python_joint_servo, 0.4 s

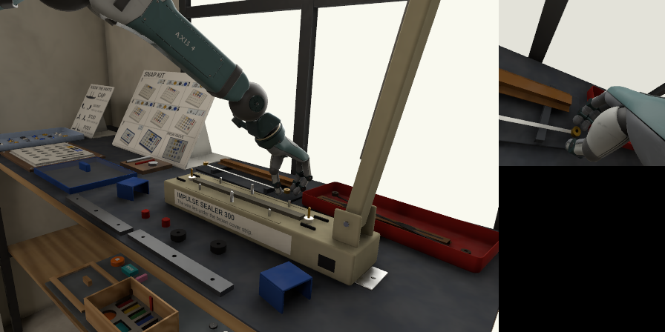R joints 99 70 58 15 10, -36 -747 29, 10 -3 -99, -28 -96 0, 24, tips 15 27 124, 24 67 126, 6 66 126. Torso joints 700. Base. Camera -607 -215 310, 77 -57 -28, -59 -81 3
arm.servo_j([1.726, 1.227, 1.004, 0.259, 0.168])
arm.gripper.move(0.024)
arm.move_thumb(0.015, 0.027, 0.124)
arm.move_index(0.024, 0.067, 0.126)
arm.move_middle(0.006, 0.066, 0.126)
torso.move(0.700)
base.move(0.000, 0.000, 0.000)

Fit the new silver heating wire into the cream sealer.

arm.servo_j([1.726, 1.228, 1.003, 0.257, 0.168])
arm.gripper.move(0.014)
arm.move_thumb(0.015, 0.032, 0.124)
arm.move_index(0.024, 0.061, 0.126)
arm.move_middle(0.006, 0.060, 0.126)
